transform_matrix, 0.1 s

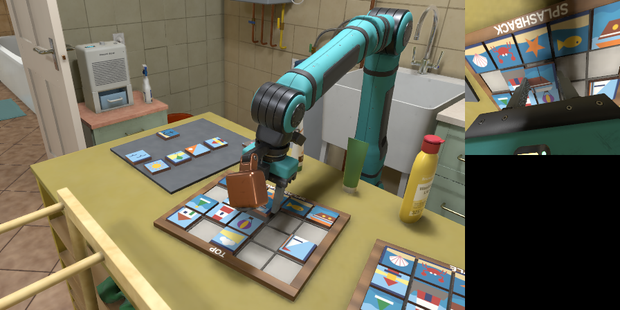R 682 59 41, 2 -9 -100, -20 98 -9, 54. Camera 1180 494 507, -60 -64 -47, -73 68 1
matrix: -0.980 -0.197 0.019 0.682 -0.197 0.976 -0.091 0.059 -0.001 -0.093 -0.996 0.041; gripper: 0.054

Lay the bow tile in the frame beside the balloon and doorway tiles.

matrix: -0.980 -0.197 0.019 0.682 -0.198 0.976 -0.092 0.060 -0.001 -0.094 -0.996 0.038; gripper: 0.044
